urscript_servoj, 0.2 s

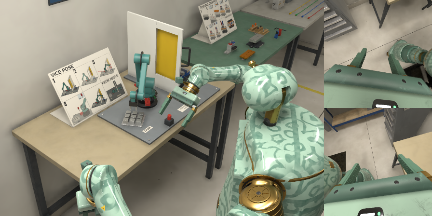R joints -2 81 13 133 -90 64 -43, 379 -246 1160, 37 67 -65, 88 -47 1, 110. L joints 75 57 -43 102 138 -127 -153, 475 298 1197, 18 -31 -93, -87 -50 0, 63. Torso joints 405. Base. Camera 180 907 2013, 17 -80 -57, -97 -23 4
servoj([-0.0329, 1.4195, 0.2219, 2.3143, -1.5726, 1.1106, -0.7473]) # right
rq_move(0) # right
servoj([1.3085, 1.0007, -0.7587, 1.7817, 2.4019, -2.2160, -2.6734]) # left
rq_move(108) # left
set_torso([0.405])
set_base([0.000, 0.000, 0.0000])

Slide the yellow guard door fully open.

servoj([-0.0366, 1.4155, 0.2255, 2.3118, -1.5733, 1.1141, -0.7526]) # right
servoj([1.3104, 0.9979, -0.7616, 1.7816, 2.4010, -2.2176, -2.6703]) # left
set_base([0.006, -0.021, -0.0148])
